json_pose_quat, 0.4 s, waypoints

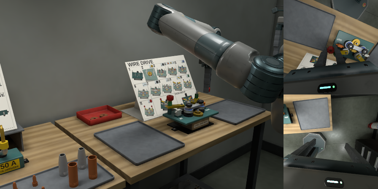R 433 -350 321, 0 0 -100, 0 -100 0, 128. L 562 11 146, 0 0 -100, -66 76 0, 30. Base. Camera -433 881 499, 85 -44 -29, -46 -89 1
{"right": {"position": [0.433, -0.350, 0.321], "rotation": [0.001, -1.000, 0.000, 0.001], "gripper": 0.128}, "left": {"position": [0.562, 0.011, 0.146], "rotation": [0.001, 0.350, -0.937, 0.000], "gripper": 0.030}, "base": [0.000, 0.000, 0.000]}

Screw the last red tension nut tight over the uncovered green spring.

{"right": {"position": [0.433, -0.349, 0.321], "rotation": [0.000, -1.000, 0.000, 0.001]}, "left": {"position": [0.582, 0.053, 0.162], "rotation": [0.001, 0.639, -0.770, 0.001], "gripper": 0.000}}
